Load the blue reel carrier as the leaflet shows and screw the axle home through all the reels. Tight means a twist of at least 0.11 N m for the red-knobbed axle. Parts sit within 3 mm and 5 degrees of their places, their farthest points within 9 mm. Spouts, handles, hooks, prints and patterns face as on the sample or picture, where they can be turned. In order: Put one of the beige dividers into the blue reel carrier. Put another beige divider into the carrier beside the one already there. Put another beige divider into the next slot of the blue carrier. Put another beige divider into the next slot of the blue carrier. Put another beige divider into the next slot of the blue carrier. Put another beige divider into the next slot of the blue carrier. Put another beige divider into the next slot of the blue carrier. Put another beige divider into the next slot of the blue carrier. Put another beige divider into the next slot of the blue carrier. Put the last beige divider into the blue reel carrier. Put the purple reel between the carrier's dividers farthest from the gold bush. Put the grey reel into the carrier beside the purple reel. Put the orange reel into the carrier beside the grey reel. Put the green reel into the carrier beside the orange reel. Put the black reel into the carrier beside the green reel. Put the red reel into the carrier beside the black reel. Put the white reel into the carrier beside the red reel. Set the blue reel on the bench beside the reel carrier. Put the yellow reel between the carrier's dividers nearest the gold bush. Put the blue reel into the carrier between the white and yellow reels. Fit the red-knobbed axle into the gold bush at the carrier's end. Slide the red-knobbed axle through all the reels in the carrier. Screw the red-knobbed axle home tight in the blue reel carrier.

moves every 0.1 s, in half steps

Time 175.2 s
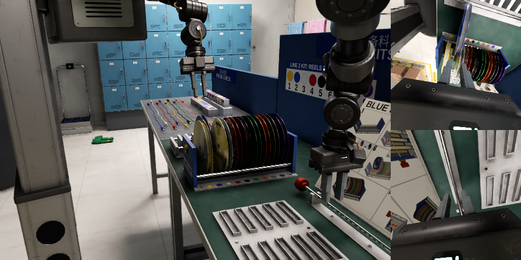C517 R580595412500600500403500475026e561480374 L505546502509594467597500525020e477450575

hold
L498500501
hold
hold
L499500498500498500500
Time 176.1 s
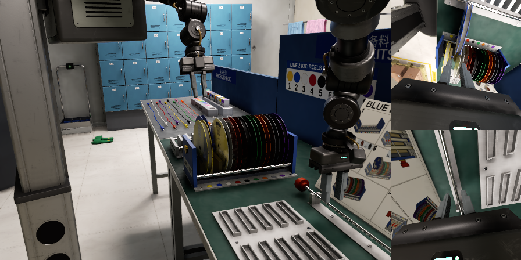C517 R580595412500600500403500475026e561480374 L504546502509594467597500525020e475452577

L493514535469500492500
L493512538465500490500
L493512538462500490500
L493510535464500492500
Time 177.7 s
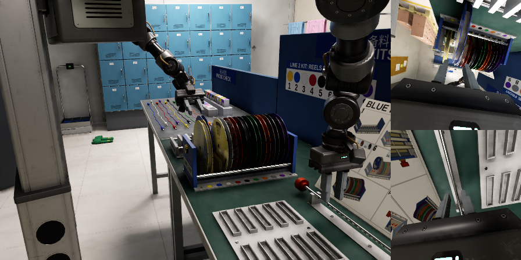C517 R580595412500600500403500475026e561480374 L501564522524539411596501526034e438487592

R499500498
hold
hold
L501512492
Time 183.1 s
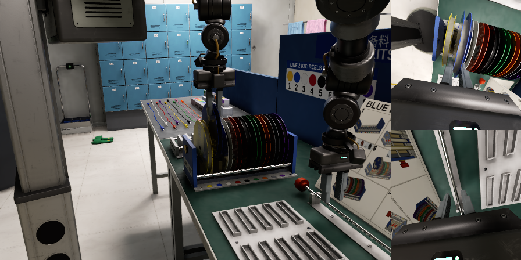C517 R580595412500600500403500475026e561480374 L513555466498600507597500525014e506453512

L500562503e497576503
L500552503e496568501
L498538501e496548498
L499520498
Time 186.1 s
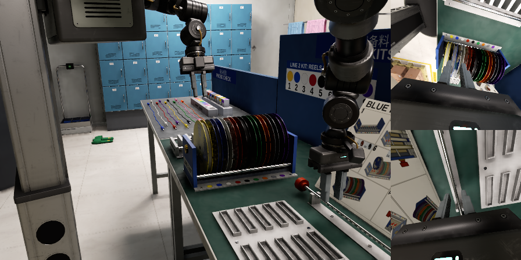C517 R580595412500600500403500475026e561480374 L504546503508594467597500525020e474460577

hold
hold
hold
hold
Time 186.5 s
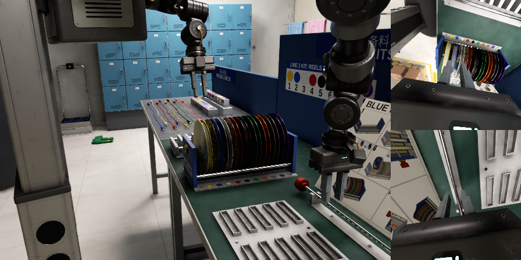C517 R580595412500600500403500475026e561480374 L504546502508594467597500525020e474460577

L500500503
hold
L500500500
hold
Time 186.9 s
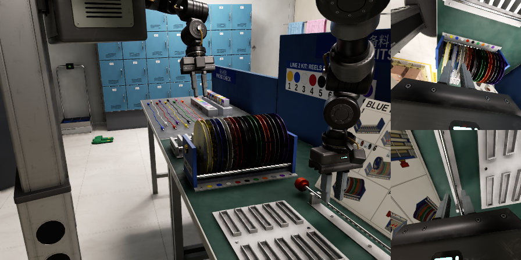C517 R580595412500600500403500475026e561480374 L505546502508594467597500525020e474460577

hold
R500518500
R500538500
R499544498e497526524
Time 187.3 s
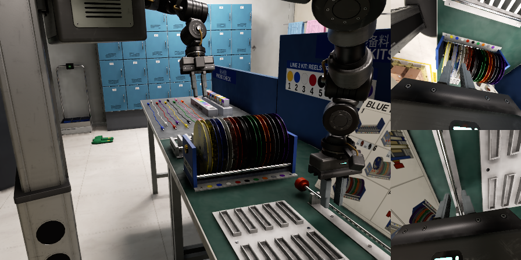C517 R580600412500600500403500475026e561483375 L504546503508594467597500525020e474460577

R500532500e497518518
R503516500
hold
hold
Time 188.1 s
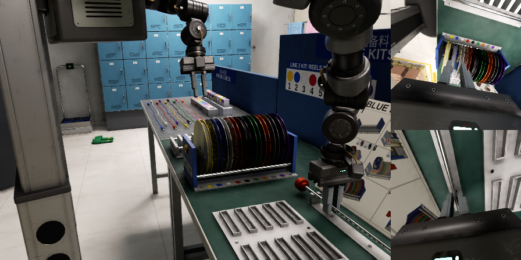C517 R580603412500600500403500475007e560485377 L505546502508594467597500525020e474460577

hold
hold
R500494500
R498466501
R494432500
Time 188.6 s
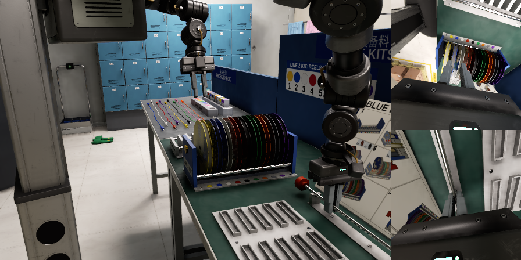C517 R580601412500600500403500475006e561484376 L505546502508594467597500525020e474460577

R478410496500498500500
R455408488498494501500
R432420482501490502500e498444446
R415434478501486502500e491458444
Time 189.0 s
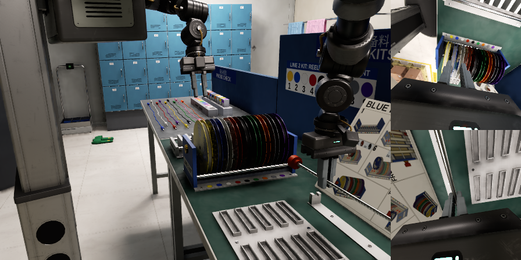C517 R573583410501600500404501472006e561472366 L504546502508594467597500525020e474460577

R405458476501476502500e488472450
R403472476498468501500
R412486478498468501500
R430492484500474500500
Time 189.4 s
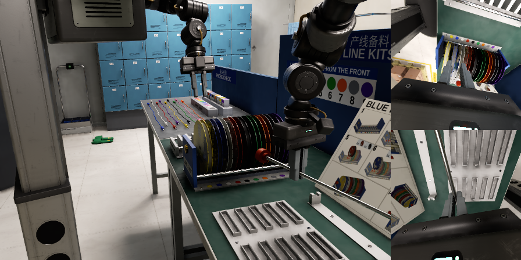C517 R554577405501600500411500454006e559468358 L504546502508594467597500525020e474460578

R458496491501484502500
hold
R497500500
hold
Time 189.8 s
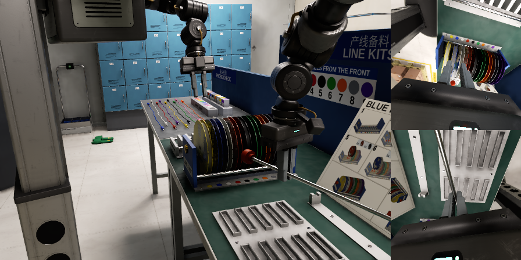C517 R549576404500600500415500448006e558469356 L504546502508594467597500525020e474460577

R500500500
B496500502
B485500507
B470500515
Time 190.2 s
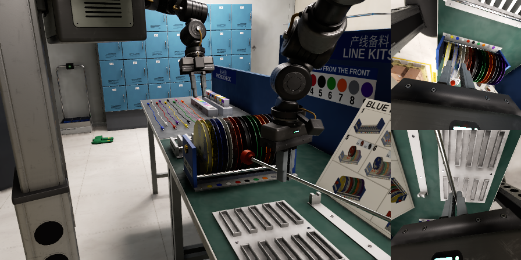C517 R548577404500600500415500448006e557469356 L503546502508594467597501525020e471460577

B455499523
B445499529
R490494498 L487496498 B441498530
B443498528
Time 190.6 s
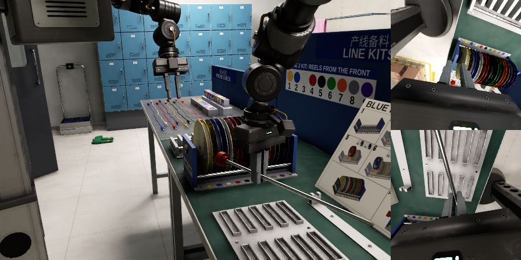C517 R531576402500600500419500441006e545469355 L479546497511594468595500532020e443460569

B449499526
B461499518
L508502501 B476500511
R504502502 B489500503
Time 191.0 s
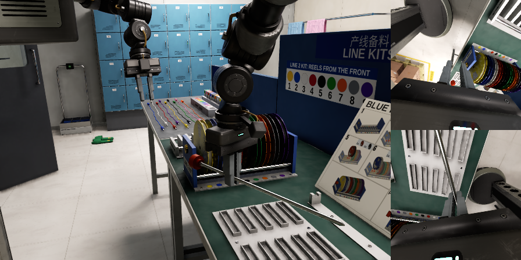C517 R518576400500600500423501437006e535469354 L460546491513594469592500538020e420460562

B488500495
B475500488
B459501481
B447501476
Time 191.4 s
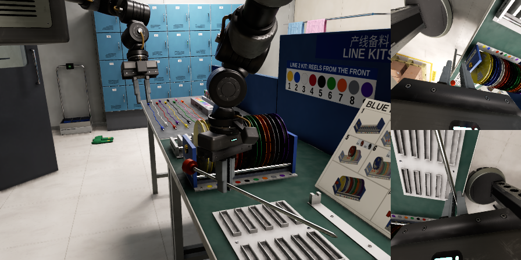C517 R513577392499600499421499439006e525469344 L458547486511594467594502535020e417460555

R480492483 L480492483 B442501474
B442501475
B447501476
B457501481
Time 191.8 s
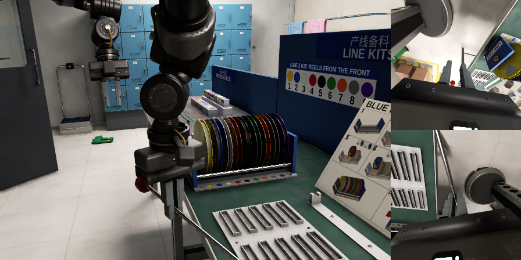C517 R486576367501600501417501445006e500469321 L438545464510594468596499528020e407459539

R517506517 B472500488
B488500495
hold
hold
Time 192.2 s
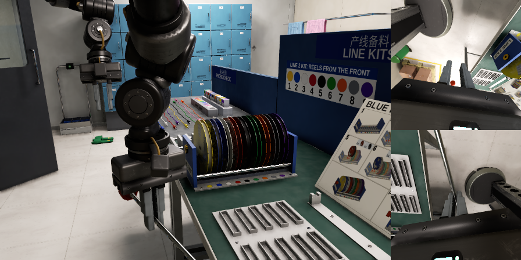C517 R481577363500600500415500447006e491469315 L436546461509594467597500526020e404460535

hold
hold
R483500514500490500500 L496518530504500489534
R471504533500480500500 L498540562506500476500
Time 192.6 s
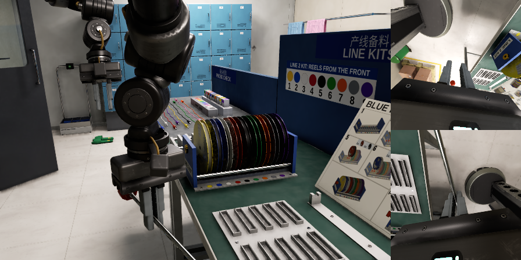C517 R480577363500600500416500445006e492469316 L435547462511594468597498526022e403460536

R455506552500472500500 L498556589508500467500
R446504560500468500500 L496558596508500464500
R439504564500464500500 L493560599508500464500
R437506562500462500500e516522592 L495560595510500462500e370558549
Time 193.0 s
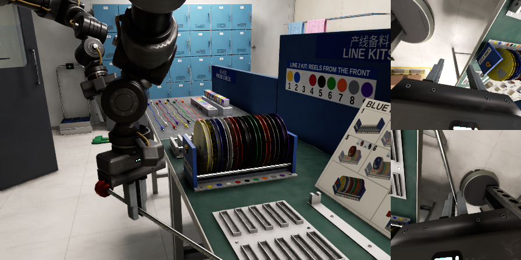C517 R470578374500600500430500428006e495474329 L435558480532591473593474525054e382472548

R439508561501462502500e511522599 L495554583510500460500e370556533
R439508561501460502500 L499550572510500460500
R440508562500460500500 L499542557509500461500
R439506564500462500500 L498534541509500461500
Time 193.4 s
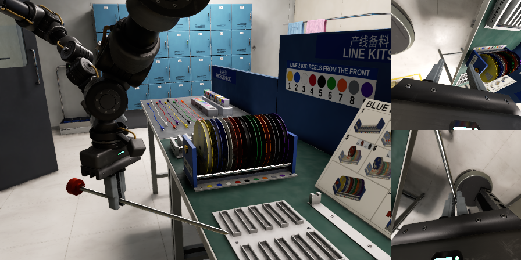C517 R458580386500600500453500412006e496479349 L434569495555581479583449522054e358482552

R441506564500462500500 L498526525510500460500
R447506561500462500500 L502518514510500460500
R453506562500462500500 L504514507510500460500
R457504561501462502500e476508589 L504512505510500460500
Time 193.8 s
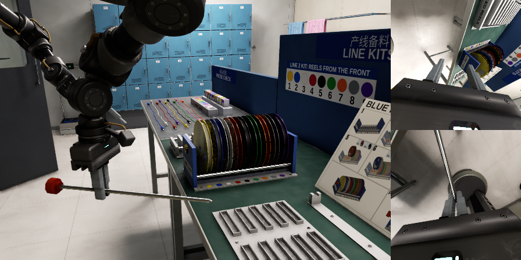C517 R447581399500600500478500403006e493484369 L434573499574565484567428518054e345493550

R460504564501462502500 L501510502510500460500
R459504569500464500500 L502508499510500460500
R457506582500472500500 L500506497510500460500
R456506596500478500500 L500506494510500460500e493558461
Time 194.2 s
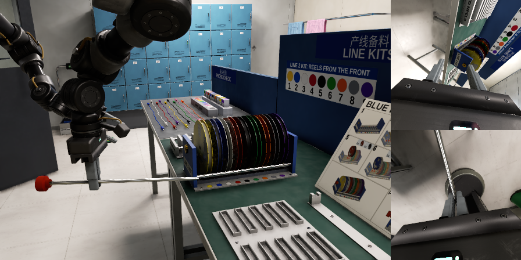C517 R439582413500600500502500400006e487485387 L434575499589544488546412511054e340505544

R461504605500482500500 L499506493509500461500
R467502608500482500500 L499506490509500461500
R472502606501482502500 L495506488509500461500
R477502602503484500500 L495504485509500461500
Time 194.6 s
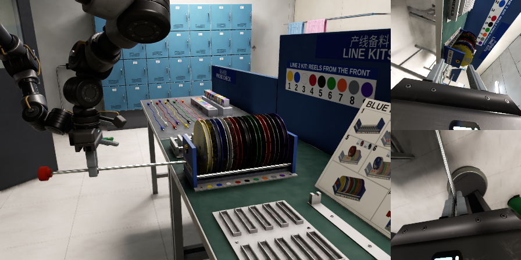C517 R432583432500600499513499401006e476486404 L434577498597523489524403506054e339516535

R482502587502486499500e454490560 L495502485510500465500
R488502571502488499500 L497502487508500469500
R492500552500492500500 L499500493504498480500
R496500535501494502500
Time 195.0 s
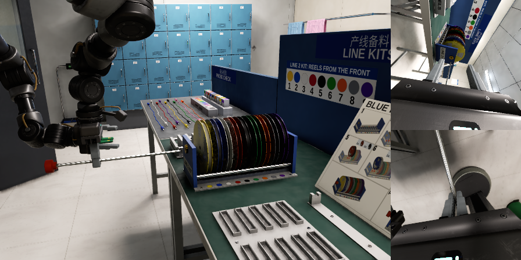C517 R429584450500600500523500403006e468484414 L433577496599500490500400500054e339526525

R499498517
R500498506
hold
hold
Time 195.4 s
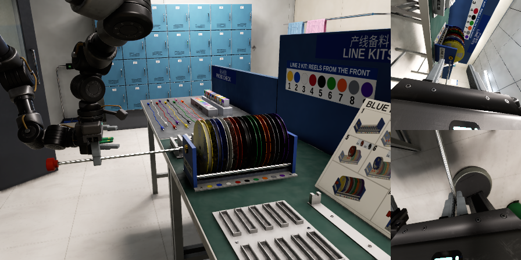C517 R428584452500600501525501403006e467484415 L433577496600499490500400500054e339526525

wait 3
L502500499
L503500497
hold
hold
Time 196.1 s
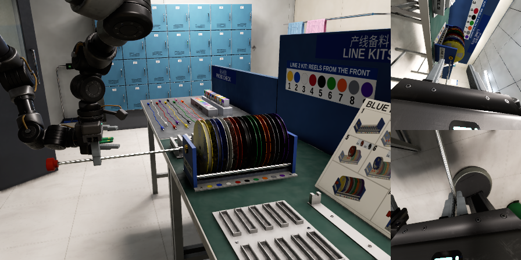C517 R428584452500600501525501403006e467484415 L433577495600500490500400500054e340526525

hold
R510502499
R521502500498500501500
R528502502
R527500503 L500498500493500501500
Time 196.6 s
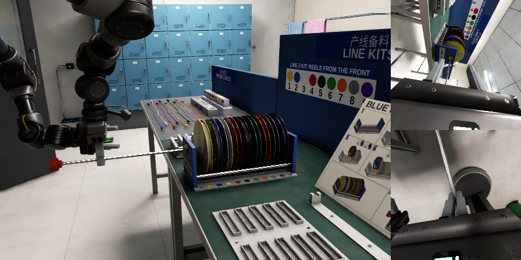C517 R432584452499600500525500403006e468484414 L433577495600500490500400500054e340526525

R525498505 L500498500457502505500
R525498507 L499500498417502508500e490500498
R531500508 L499500498393500511500
R535500510 L499502498389500512500
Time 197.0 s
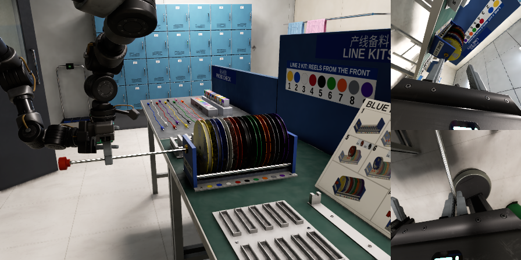C517 R437584454499600500525500403006e470483413 L433577495599499490504411545054e338526524

R542498509 L500500500387500513500
R546498510 L500500500387500513500e483502496
R549498511 L500498500387500513500
R547500512 L500500500389500512500
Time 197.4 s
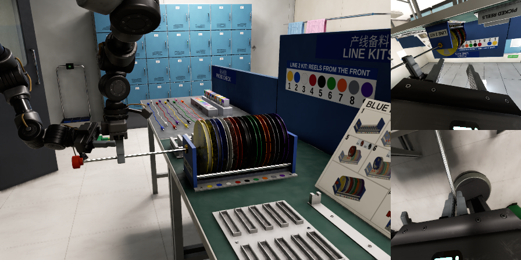C517 R446584456499600500525500403006e472481411 L433577495600500490509469595054e334527523

R549500511 L498500501387500510500
R549498511 L499500498386500512500e482506492
R549498511 L499500498389502512500
R547498512 L500500500389500512500
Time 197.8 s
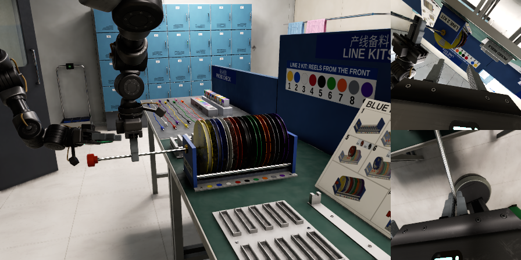C517 R456584458499600500525500403006e473480411 L433577495600500490509545589054e330528521

R547500512 L500500500386500512500
R547498512 L500498500386500512500e484504490
R549498511 L500498500386500512500
R547498512 L500500494396500511500
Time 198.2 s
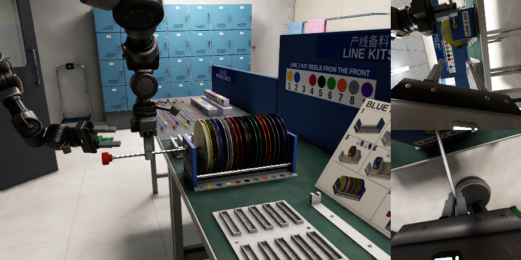C517 R465584461499600500525500403006e473479411 L433577496600500490503595531054e326529519

R547500512 L501504470431494506500
R546498510 L501506443470488502500
R539498509 L500508418494482500500
R533498508 L501508406500478500500e506548415
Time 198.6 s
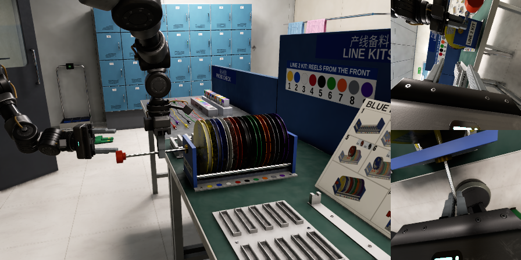C517 R474584463499600500525500403006e472479412 L434578486600500497500600500054e324535510

R520500504 L506508403503476500500e513548402
L513506404500476500500e518546392
L520504406500476500500e524544384
L528502410500478500500
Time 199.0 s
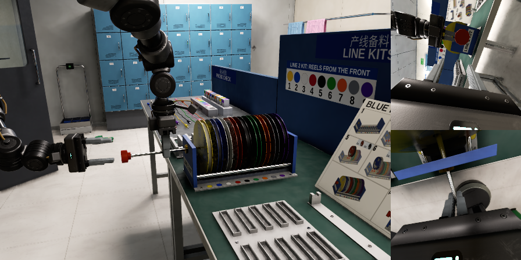C517 R477584464499600500525500403006e471480413 L436580467599500514500600500054e327544489

L528500423500482500500
R502498499 L526500441500486500500
L515500466500490500500
hold
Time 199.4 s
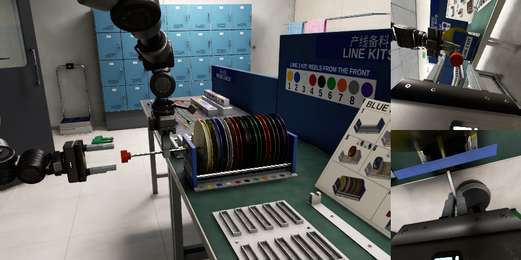C517 R477584464499600500525500403006e471480413 L441579455597499524501600500054e333548472

hold
hold
hold
hold
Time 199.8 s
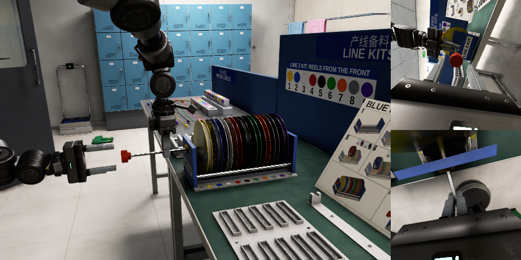C517 R477584464499600500525500403006e471480413 L441580455597500525500600500054e333548471

hold
hold
R500498497
hold
hold
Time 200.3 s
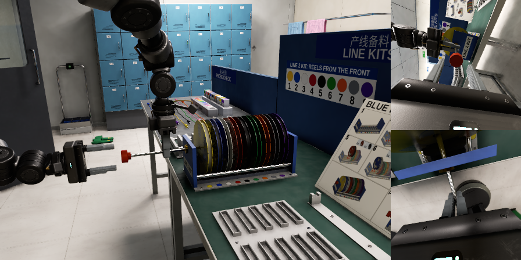C517 R477584464499600500525500403006e471479413 L441580455597500525500600500054e333548471

R500498497499502498505 L521500503
L541500507
L548498509
L535500507
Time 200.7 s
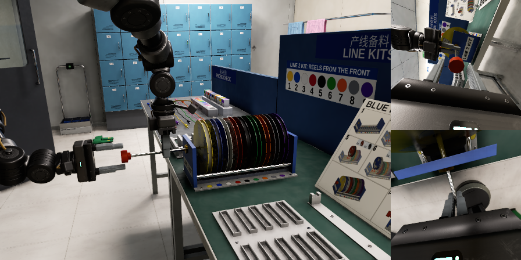C517 R477584464500600500525500403006e471480413 L448580456597499525501600500054e337548471

L518500503
hold
hold
L500498500500500500495
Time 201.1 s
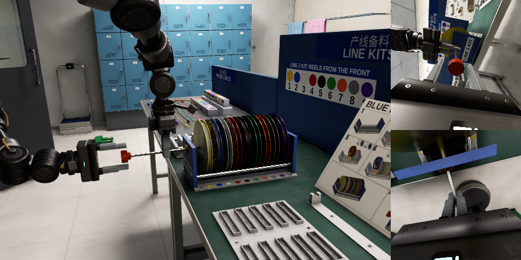C517 R477584464500600500525500403006e471480413 L449580457597500525500600500054e339548471

hold
hold
L499500498500500500495
hold
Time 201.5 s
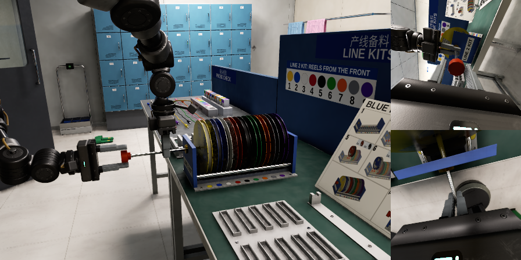C517 R477584464500600500525500403006e471480413 L449580457597500525500600500044e339548471

L499500498500500500495
hold
L500500500501500502495
hold
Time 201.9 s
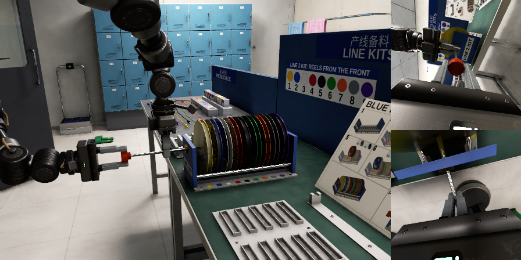C517 R477584464499600500525500403006e471480413 L449580457597500524500600500036e339548471

L500500500500500500495
hold
hold
R500500497500500500517
hold
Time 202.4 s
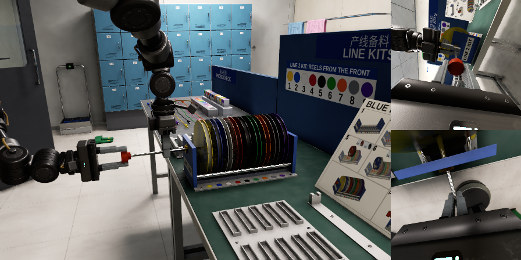C517 R477584464500600500525500403006e471480413 L449580457597500524500600500035e339548471

hold
hold
hold
hold
R500494500 L502498499
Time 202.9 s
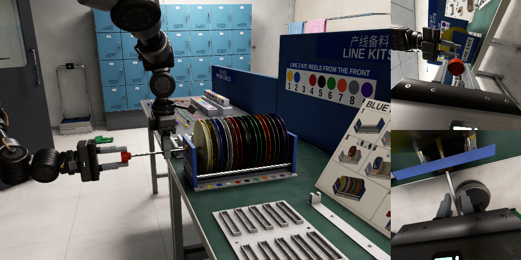C517 R477584463500600500525500403023e471480413 L449580457597500525500600500035e339548471

R500466497 L508498501
R504436489e534446481 L517498504
R507432457e556438454 L526498509
R511446421 L532498509e529498506
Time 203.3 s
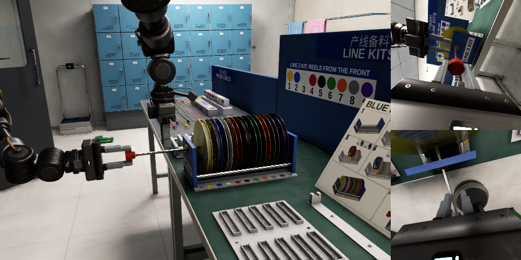C517 R478573458500600500525500403023e477471409 L453580458597500525500600500035e341548471

R515466398500502503500 L538500510e535500504
R516476391 L543500507
R517484388 L546500510
R515484389 L546496513
